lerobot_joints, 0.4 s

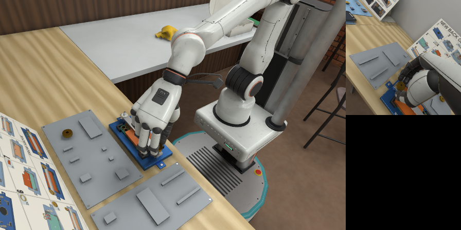R joints 2 -13 128 14 37 -47, 526 51 71, 1 0 -100, 94 33 1, 30, tips 21 40 177, 34 92 178, 9 92 178, -14 57 94, -30 56 84. Torso joints 323. Base. Camera 837 396 616, -53 -52 -67, -77 63 12
{"j1.pos": 2.1, "j2.pos": -13.4, "j3.pos": 128.0, "j4.pos": 14.3, "j5.pos": 37.2, "j6.pos": -47.4, "grip.pos": 22, "thumb_x.pos": 21.3, "thumb_y.pos": 40.5, "thumb_z.pos": 176.7, "index_x.pos": 33.5, "index_y.pos": 91.7, "index_z.pos": 178.0, "middle_x.pos": 9.0, "middle_y.pos": 91.9, "middle_z.pos": 178.2, "ring_x.pos": -14.3, "ring_y.pos": 57.3, "ring_z.pos": 93.8, "little_x.pos": -30.0, "little_y.pos": 55.8, "little_z.pos": 84.2, "t1.pos": 323.3, "forward.pos": 0.0, "left.pos": 0.0, "turn_left.pos": 0.0}

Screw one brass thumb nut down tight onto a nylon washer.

{"j1.pos": 7.9, "j2.pos": -7.6, "j3.pos": 122.6, "j4.pos": 26.1, "j5.pos": 52.4, "j6.pos": -85.5, "grip.pos": 22, "thumb_x.pos": 21.0, "thumb_y.pos": 40.0, "thumb_z.pos": 176.7, "index_x.pos": 33.5, "index_y.pos": 91.6, "index_z.pos": 178.1, "middle_x.pos": 8.6, "middle_y.pos": 92.0, "middle_z.pos": 178.2, "ring_x.pos": -14.3, "ring_y.pos": 57.5, "ring_z.pos": 92.9, "little_x.pos": -30.1, "little_y.pos": 55.9, "little_z.pos": 84.2, "t1.pos": 323.3, "forward.pos": -0.1, "left.pos": 0.0, "turn_left.pos": 0.0}
